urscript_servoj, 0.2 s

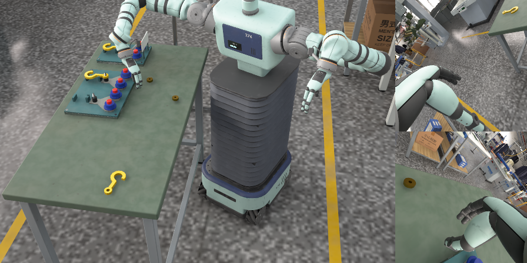R joints 38 96 -32 112 135 -60 -29, 446 -324 907, 0 -1 -100, 44 90 0, 40, tips 14 13 105, 17 66 106, 3 66 105. L joints -10 89 57 119 125 -107 61, 390 428 1089, 0 0 -100, -100 0 0, 81, tips 13 10 103, 18 -89 104, 3 -89 105. Torso joints 185. Base. Camera 1575 824 2022, -60 -44 -66, -58 82 -2
servoj([0.6630, 1.6804, -0.5633, 1.9574, 2.3584, -1.0526, -0.5018]) # right
rq_move(129) # right
set_thumb([0.014, 0.013, 0.105]) # right
set_index([0.017, 0.066, 0.106]) # right
set_middle([0.003, 0.066, 0.105]) # right
servoj([-0.1675, 1.5547, 0.9862, 2.0814, 2.1837, -1.8671, 1.0601]) # left
rq_move(0) # left
set_thumb([0.013, 0.010, 0.103]) # left
set_index([0.018, -0.089, 0.104]) # left
set_middle([0.003, -0.089, 0.105]) # left
set_torso([0.185])
set_base([0.000, 0.000, 0.0000])

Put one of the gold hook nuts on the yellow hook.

servoj([0.6709, 1.6535, -0.5508, 2.1122, 2.3779, -1.1132, -0.5511]) # right
rq_move(123) # right
set_thumb([0.013, 0.012, 0.105]) # right
set_index([0.017, 0.067, 0.106]) # right
servoj([-0.1665, 1.5555, 0.9830, 2.0804, 2.1816, -1.8645, 1.0586]) # left
set_base([0.000, 0.000, -0.0002])
